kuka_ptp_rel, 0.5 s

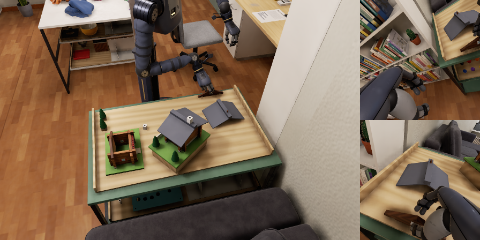R joints -6 12 -41 109 -35 -78 105, 415 -96 67, 32 25 -91, 62 -78 0, 24, tips 15 27 124, 23 66 125, 7 66 125, -10 40 66, -21 39 60. L joints 52 73 -79 130 42 -47 39, 419 220 217, 0 0 -100, -86 51 0, 24, tips 15 -27 124, 24 -66 125, 6 -66 125, -10 -40 66, -21 -39 60. Torso joints 793. Base. Camera 761 -1305 1144, -28 61 -74, 91 42 -1

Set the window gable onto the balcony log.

R: PTP_REL {A1 -0.18, A2 -0.18, A3 0.05, A4 -2.57, A5 -0.56, A6 2.17, A7 1.46}
R: GRIP(7.8)
R: SET_thumb({thumb_x 0.5, thumb_y 6.9, thumb_z 0.0})
R: SET_index({index_x 0.0, index_y -9.0, index_z 0.1})
R: SET_middle({middle_x 0.0, middle_y -9.5, middle_z 0.1})
L: GRIP(24.0)
